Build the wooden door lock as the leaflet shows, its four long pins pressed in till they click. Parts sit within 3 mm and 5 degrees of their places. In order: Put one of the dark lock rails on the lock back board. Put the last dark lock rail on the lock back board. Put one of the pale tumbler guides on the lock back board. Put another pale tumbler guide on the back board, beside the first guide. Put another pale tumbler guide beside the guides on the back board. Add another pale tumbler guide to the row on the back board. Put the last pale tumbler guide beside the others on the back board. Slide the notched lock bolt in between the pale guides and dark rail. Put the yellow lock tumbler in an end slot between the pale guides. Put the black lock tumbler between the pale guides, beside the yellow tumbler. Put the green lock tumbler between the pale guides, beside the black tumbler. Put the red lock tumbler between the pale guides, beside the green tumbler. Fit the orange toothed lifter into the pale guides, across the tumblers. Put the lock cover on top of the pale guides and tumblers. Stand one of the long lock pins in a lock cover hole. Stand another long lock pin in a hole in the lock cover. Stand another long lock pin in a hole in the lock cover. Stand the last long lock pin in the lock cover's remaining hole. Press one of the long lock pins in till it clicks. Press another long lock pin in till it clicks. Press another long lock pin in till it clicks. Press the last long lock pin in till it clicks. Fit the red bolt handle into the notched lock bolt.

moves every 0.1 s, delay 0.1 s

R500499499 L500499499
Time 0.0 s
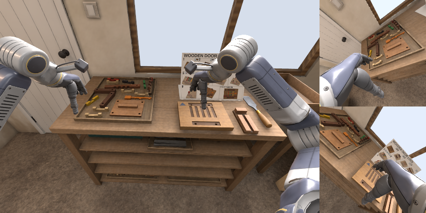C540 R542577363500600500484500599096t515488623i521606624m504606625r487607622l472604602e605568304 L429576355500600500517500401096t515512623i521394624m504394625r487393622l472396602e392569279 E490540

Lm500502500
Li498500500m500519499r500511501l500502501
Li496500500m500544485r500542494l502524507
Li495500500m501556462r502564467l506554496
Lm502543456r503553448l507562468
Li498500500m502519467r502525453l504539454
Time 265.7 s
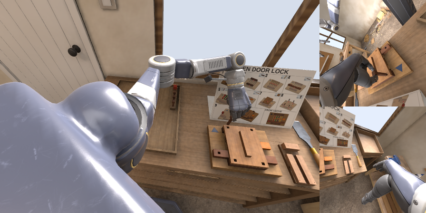C549 R639574257500600500581500558096t515488623i521606624m504606625r487607622l472604602e615565175 L587622343528596493509505599005t515467624i516440625m507455562r490458556l478459551e506567353 E554549

L499504500
L499502500500500500500
hold
hold
hold
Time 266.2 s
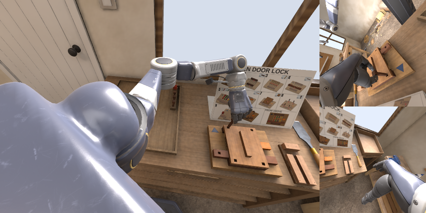C549 R639574257500600500581500559096t515488623i521606624m504606625r487607622l472604602e615565175 L588624342529595492510505599005t515467624i516440625m507455562r490458556l478459551e507568352 E554549

hold
hold
hold
L498500500
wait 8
L499502499
L499504499500501499500
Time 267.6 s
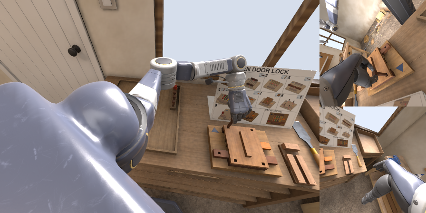C549 R639574257500600500581500559096t515488623i521606624m504606625r487607622l472604602e615565175 L587624342529595492510505599005t515467624i516440625m507455562r490458556l478459551e506569352 E554549

L499506499
L499507499
L499507499
L499506499
L499506499
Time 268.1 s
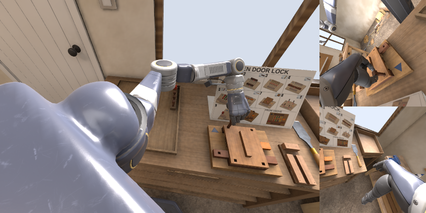C549 R639574257500600500581500559096t515488623i521606624m504606625r487607622l472604602e615565175 L587627342530595492511505599005t515467624i516440625m507455562r490458556l478459551e507571352 E554549

L499505499
L498503500
hold
hold
L499499499
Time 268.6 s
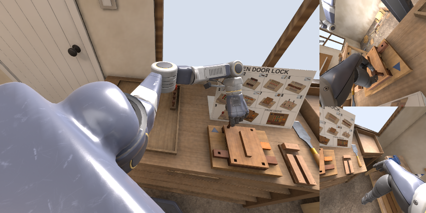C549 R639574257500600500581500559096t515488623i521606624m504606625r487607622l472604602e615565175 L587630342530595492511505599005t515467624i516440625m507455562r490458556l478459551e507572351 E554549

Lt500493498i501507498l500499500
Lt500498499i500502499l500499500
L499500499t500501500i500499500l500501500
Lt500502500i500498500l500501500
L499500500t500503500i500497500
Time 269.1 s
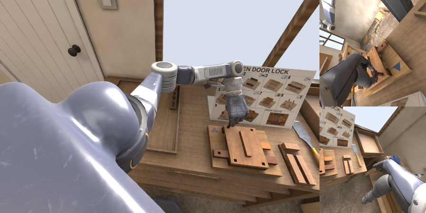C549 R639574257500600500581500559096t515488623i521606624m504606625r487607622l472604602e615565175 L587630342530595492511505599006t515468624i515439625m507455562r490458556l478458551e507572351 E554549

hold
Lt500502500m500500502r500501501l501500501
Li499499500r500503503
Lt500501500m500501507r500502506l501501505
Li500499500m500501508l500501504
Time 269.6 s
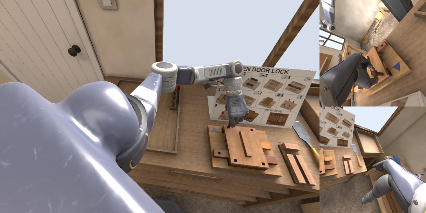C549 R639574257500600500581500559096t515488623i521606624m504606625r487607622l472604602e615565175 L587630342530595492511505599011t515471624i515436625m507455564r490459557l478459552e507572351 E554549

L499498499
L499495499m499499503r500500502l501501503
L499491499m499500502r500500502l501501503
L497487500500499500500m500500502r500500502e499490503
L489487506500496501500m500501503r500500502l500500502e489492505
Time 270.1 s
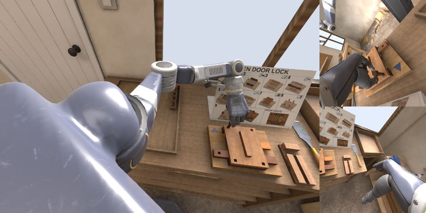C549 R639574257500600500581500559096t515488623i521606624m504606625r487607622l472604602e615565175 L587628342530595492511505599011t515471624i515434625m506456572r490460563l479461557e507571351 E554549

L479488512500491502500m500500502r500500502e476495508
L467493519500484503500m500500501e461498510
L459497526500477504500e448501508
L455499529499471505500e443502504
L455499529498467506500e444499500
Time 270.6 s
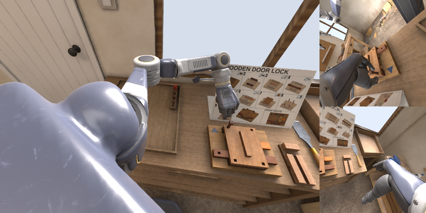C549 R639574257500600500581500559096t515488623i521606624m504606625r487607622l472604602e615565175 L574623351526597499487505599011t515471624i515434625m506456574r490460566l479461559e489569356 E554549

L456499528497466507500e446497495
L458500527496466506500e451496492
L459500527496466505500e454495489
L458499527495466505500e456494486
L456498529494467504500e460495484
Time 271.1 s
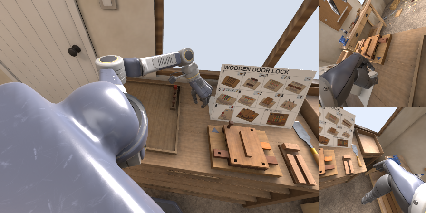C549 R639574257500600500581500559096t515488623i521606624m504606625r487607622l472604602e615565175 L551624367513599506430505571011t515471624i515434625m506456574r490460566l479461559e459567353 E554549

L455500530494468503500e463496482
L457505528495472503500e471498484
L463509524496478502500e480503487
L476514515498486501500e489505492
L488517507499492501500
